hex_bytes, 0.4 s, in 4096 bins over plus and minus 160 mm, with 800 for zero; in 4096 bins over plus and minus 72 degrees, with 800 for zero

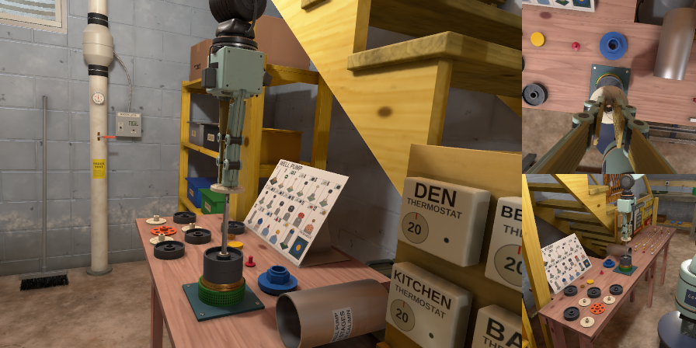R -61 109 681, 0 100 1, 41 1 -91, 16. Camera 386, 1 15 99, 100 -7 0

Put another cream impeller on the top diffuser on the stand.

7F9806871800800800F26
